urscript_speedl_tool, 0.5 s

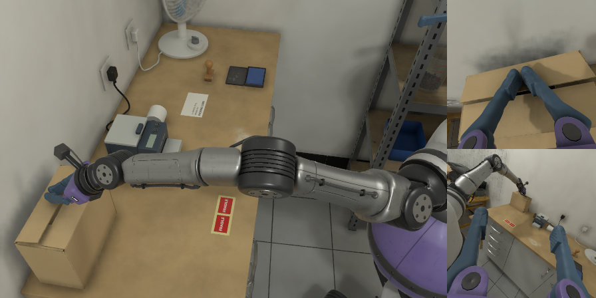R 537 537 911, -91 7 -42, -42 -4 91, 100. L -381 758 577, -81 57 13, 16 0 99, 2. Camera 965, 1 72 69, 100 -1 0

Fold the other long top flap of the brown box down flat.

speedl(in_tool([0.000, 0.000, 0.000, 0.00, 0.00, 0.00]), a=5) # right
rq_move(0) # right
speedl(in_tool([-0.018, 0.000, 0.009, 0.00, 0.00, 0.00]), a=5) # left
rq_move(239) # left
